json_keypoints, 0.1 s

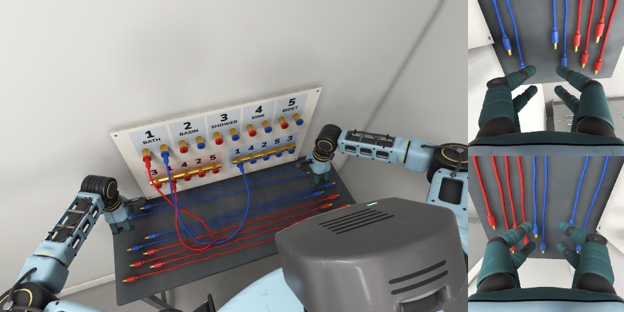R 460 -289 111, -1 0 -100, 100 6 -1, 34, tips 19 -25 131, 19 25 131, -19 25 131, -19 -25 131. L 477 377 121, -1 0 -100, -100 9 1, 29, tips 19 23 131, 19 -23 131, -19 -22 131, -19 22 131. Base. Camera 53 144 970, 55 -18 -82, -29 -96 1
{"right": {"points": [461.9, -289.6, 231.0, 433.4, -291.0, 111.3, 487.4, -287.7, 110.7], "thumb": [18.6, -25.2, 131.1], "index": [18.6, 25.1, 131.0], "middle": [-18.6, 24.8, 131.2], "ring": [-18.6, -25.1, 131.3]}, "left": {"points": [478.5, 376.7, 241.3, 452.7, 379.0, 121.7, 501.3, 374.4, 121.1], "thumb": [18.8, 22.5, 131.2], "index": [18.6, -22.5, 131.0], "middle": [-18.6, -22.1, 131.2], "ring": [-18.6, 22.3, 131.0]}, "base": [0.0, 0.0, 0.000]}

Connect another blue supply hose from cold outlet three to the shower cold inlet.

{"right": {"points": [494.3, -295.5, 193.4, 466.7, -294.3, 73.5, 520.7, -296.1, 73.2], "index": [18.6, 25.2, 130.9], "middle": [-18.6, 24.9, 131.1], "ring": [-18.6, -25.2, 131.2]}, "left": {"points": [511.0, 379.0, 194.5, 487.1, 380.2, 74.5, 535.7, 379.8, 74.6], "thumb": [18.8, 22.8, 131.6], "index": [18.6, -22.7, 131.2], "middle": [-18.6, -22.0, 131.2], "ring": [-18.6, 22.0, 130.9]}}
